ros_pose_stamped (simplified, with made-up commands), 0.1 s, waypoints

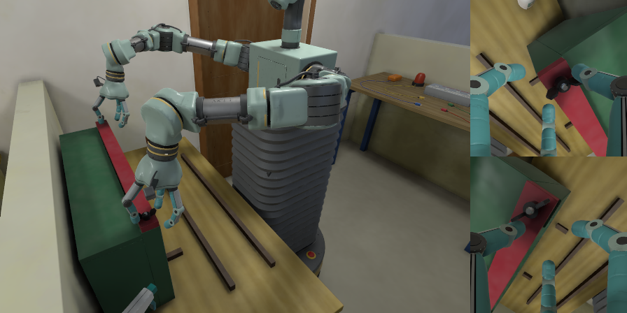R 619 -257 320, 26 0 -97, -97 1 -26, 62, tips 0 -39 147, 34 19 147, -33 19 146. L 645 289 319, 26 0 -97, 97 -1 26, 62, tips 0 39 147, 34 -19 147, -34 -20 147. Base. Camera 729 764 764, -44 -71 -55, -85 53 0
right_pose: {position: {x: 0.6190, y: -0.2574, z: 0.3195}, orientation: {x: -0.698, y: 0.704, z: -0.093, w: 0.092}}
right_gripper: {position: 0.0616}
right_thumb: {thumb_x: 0.0000, thumb_y: -0.0391, thumb_z: 0.1470}
right_index: {index_x: 0.0336, index_y: 0.0193, index_z: 0.1466}
right_middle: {middle_x: -0.0334, middle_y: 0.0192, middle_z: 0.1463}
left_pose: {position: {x: 0.6449, y: 0.2892, z: 0.3191}, orientation: {x: 0.705, y: 0.697, z: 0.093, w: 0.092}}
left_gripper: {position: 0.0621}
left_thumb: {thumb_x: 0.0000, thumb_y: 0.0390, thumb_z: 0.1472}
left_index: {index_x: 0.0338, index_y: -0.0194, index_z: 0.1467}
left_middle: {middle_x: -0.0340, middle_y: -0.0195, middle_z: 0.1466}
base: {forward: 0.0000, left: 0.0000, turn_left: 0.000}

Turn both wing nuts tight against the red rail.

right_pose: {position: {x: 0.6233, y: -0.2588, z: 0.3201}, orientation: {x: -0.698, y: 0.704, z: -0.092, w: 0.091}}
right_gripper: {position: 0.0629}
right_thumb: {thumb_x: 0.0000, thumb_y: -0.0406, thumb_z: 0.1473}
right_index: {index_x: 0.0341, index_y: 0.0196, index_z: 0.1462}
right_middle: {middle_x: -0.0336, middle_y: 0.0194, middle_z: 0.1463}
left_pose: {position: {x: 0.6449, y: 0.2888, z: 0.3191}, orientation: {x: 0.705, y: 0.697, z: 0.092, w: 0.092}}
left_gripper: {position: 0.0617}
left_thumb: {thumb_x: 0.0000, thumb_y: 0.0389, thumb_z: 0.1462}
left_index: {index_x: 0.0336, index_y: -0.0189, index_z: 0.1469}
left_middle: {middle_x: -0.0343, middle_y: -0.0198, middle_z: 0.1467}
base: {forward: 0.0000, left: 0.0001, turn_left: 0.000}
